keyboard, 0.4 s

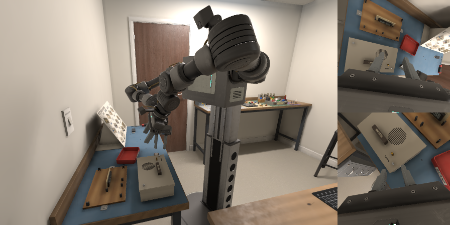R -51 410 760, -9 83 -56, -98 3 20, 40. L -102 284 631, -48 85 22, -19 -35 92, 52. Base. Camera 518, 0 27 96, 100 0 0

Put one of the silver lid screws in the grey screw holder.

R> d2 f1 s4 q1 j1
